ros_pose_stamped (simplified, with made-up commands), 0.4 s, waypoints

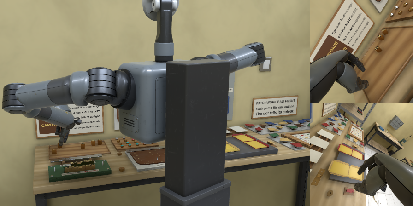R 318 -457 223, 1 0 -100, -65 -76 -1, 12, tips 16 26 123, 25 66 125, 6 44 75, -13 40 67. L 661 115 75, 20 13 -97, -81 58 -9, 13, tips 17 -26 123, 25 -66 125, 6 -44 75, -13 -40 66. Base. Camera -787 705 578, 77 -61 -21, -62 -78 0
right_pose: {position: {x: 0.3182, y: -0.4568, z: 0.2231}, orientation: {x: -0.939, y: 0.344, z: -0.005, w: 0.001}}
right_gripper: {position: 0.0121}
right_thumb: {thumb_x: 0.0164, thumb_y: 0.0265, thumb_z: 0.1234}
right_index: {index_x: 0.0253, index_y: 0.0663, index_z: 0.1250}
right_middle: {middle_x: 0.0056, middle_y: 0.0439, middle_z: 0.0748}
right_ring: {ring_x: -0.0131, ring_y: 0.0403, ring_z: 0.0668}
left_pose: {position: {x: 0.6614, y: 0.1153, z: 0.0751}, orientation: {x: -0.459, y: 0.881, z: 0.013, w: 0.118}}
left_gripper: {position: 0.0129}
left_thumb: {thumb_x: 0.0168, thumb_y: -0.0258, thumb_z: 0.1234}
left_index: {index_x: 0.0253, index_y: -0.0664, index_z: 0.1249}
left_middle: {middle_x: 0.0056, middle_y: -0.0439, middle_z: 0.0748}
left_ring: {ring_x: -0.0131, ring_y: -0.0400, ring_z: 0.0662}
base: {forward: 0.0000, left: 0.0000, turn_left: 0.000}

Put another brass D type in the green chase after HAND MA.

right_pose: {position: {x: 0.3183, y: -0.4568, z: 0.2230}, orientation: {x: -0.939, y: 0.344, z: -0.004, w: 0.001}}
right_gripper: {position: 0.0130}
right_thumb: {thumb_x: 0.0165, thumb_y: 0.0262, thumb_z: 0.1235}
right_index: {index_x: 0.0249, index_y: 0.0669, index_z: 0.1249}
right_middle: {middle_x: 0.0056, middle_y: 0.0439, middle_z: 0.0744}
right_ring: {ring_x: -0.0133, ring_y: 0.0403, ring_z: 0.0669}
left_pose: {position: {x: 0.7463, y: 0.0967, z: 0.0721}, orientation: {x: -0.332, y: 0.929, z: -0.004, w: 0.166}}
left_thumb: {thumb_x: 0.0162, thumb_y: -0.0251, thumb_z: 0.1234}
left_index: {index_x: 0.0248, index_y: -0.0665, index_z: 0.1248}
left_middle: {middle_x: 0.0056, middle_y: -0.0437, middle_z: 0.0744}
left_ring: {ring_x: -0.0133, ring_y: -0.0402, ring_z: 0.0656}
base: {forward: 0.0001, left: 0.0000, turn_left: 0.000}
